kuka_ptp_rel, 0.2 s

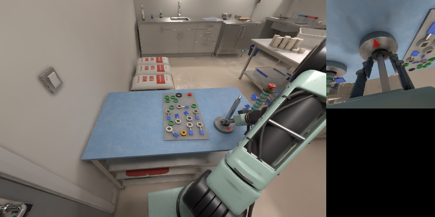R joints 59 38 3 112 71 31 -124, 436 -366 61, 58 5 -81, -6 100 2, 53. Torso joints 341. Base. Camera 1 123 680, 70 -10 -71, -15 -99 0

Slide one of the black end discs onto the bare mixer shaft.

PTP_REL {A1 0.39, A2 0.95, A3 0.48, A4 -0.10, A5 0.94, A6 -0.54, A7 -1.34}
GRIP(47.3)
